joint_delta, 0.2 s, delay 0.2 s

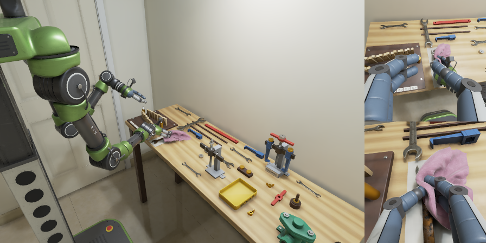R joints -31 10 75 28 -24 83, 642 73 881, 83 -3 -56, -3 -100 0, 0, tips 0 1 143, 12 7 149, -12 8 149. L joints 10 -2 133 55 -95 73, 535 169 1112, 75 -16 -64, -21 -98 0, 21, tips 0 19 145, 12 -19 147, -12 -19 147. Torso joints 694. Base. Camera -20 -980 1679, 51 70 -50, 80 -60 -2

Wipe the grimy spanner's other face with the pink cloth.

R433397620351503674500t500526481i500468482m500468481 L501503497500499500501t500500500i500500500m500500500 B500500500
